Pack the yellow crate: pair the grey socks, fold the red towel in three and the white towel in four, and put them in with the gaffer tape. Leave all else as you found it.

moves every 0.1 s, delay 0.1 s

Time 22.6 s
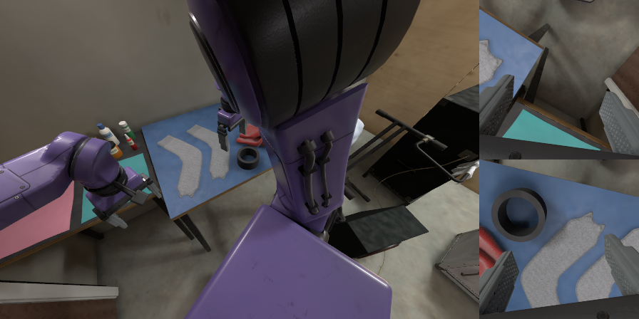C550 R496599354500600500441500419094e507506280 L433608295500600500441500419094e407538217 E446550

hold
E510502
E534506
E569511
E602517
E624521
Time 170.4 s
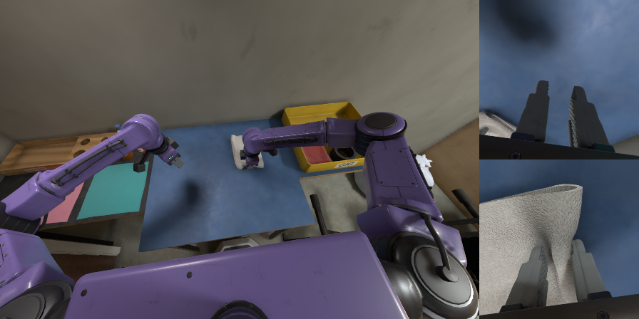C558 R513666348497599514511514402029e586575315 L441636332512598513425500567025e377588264 E492558

R501504498
R501504498499500500495
hold
R501504499499500499495
R501504498
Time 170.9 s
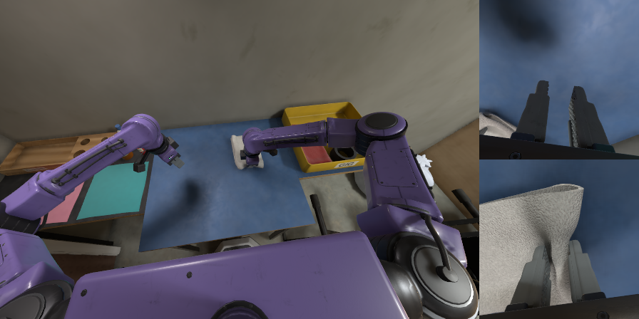C558 R513666348497599514511515402021e586575315 L441636332512598513425500567025e377588264 E492558

R500504498498500500495
R500504497498500500500
hold
hold
R501504498499500500495
hold
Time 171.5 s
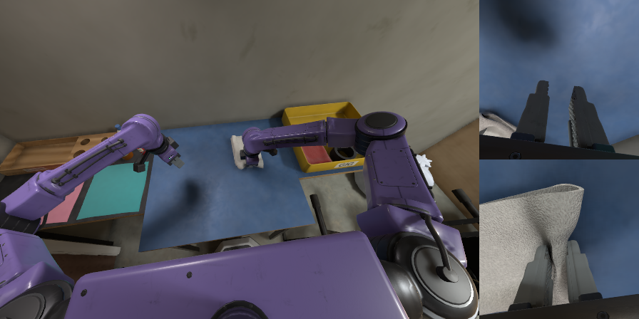C558 R513666348498599514511514402020e585575315 L441636332512598513425500567025e377588264 E492558

R501505498
hold
R501505498499500500495
R501502498
R501497498499500499505
R501487499497500499500
R502476500496500499505
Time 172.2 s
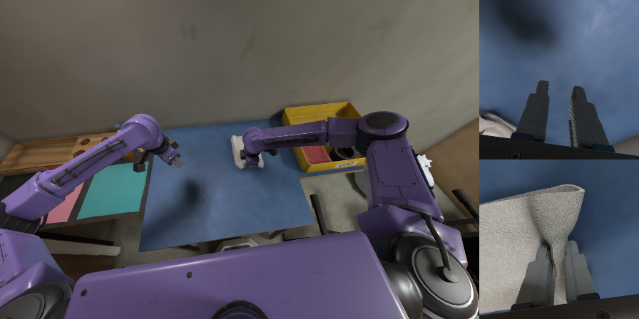C558 R513665348497599514511514402017e586574315 L441636332512598513425500567025e377588264 E492558

R504460503494500499505e508483497
R507447505493500499505
R510437508492500499500
R513432510491500498505e507470494
R517431513493500498500e509472492
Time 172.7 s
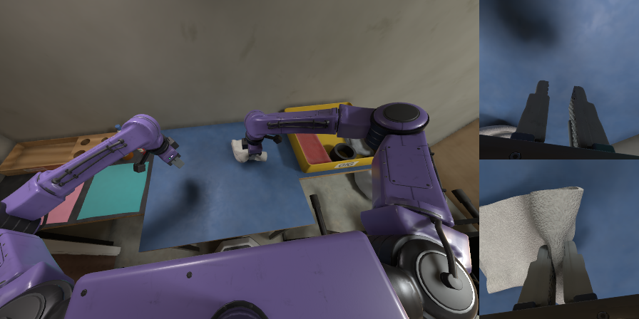C558 R515647349499600506511506401014e589566314 L441636332512598513425500567025e377588264 E492558

R521431516495499499500e509473491
R527436521e512475489
R533442526498499500505e511481490
R540452531
R546459536
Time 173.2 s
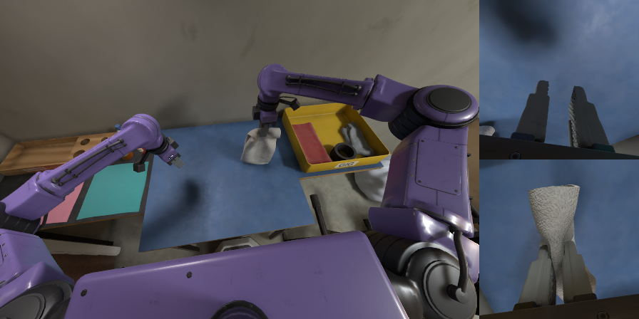C558 R525618357500600499512499401014e594554310 L441636332512598513425500567025e377588264 E492558

R550466540500500499500
R553470542501499499500e504496496
R555475543503499499500e502501499
R556480543505499499500e502504500
R557487544508500498500e502506501
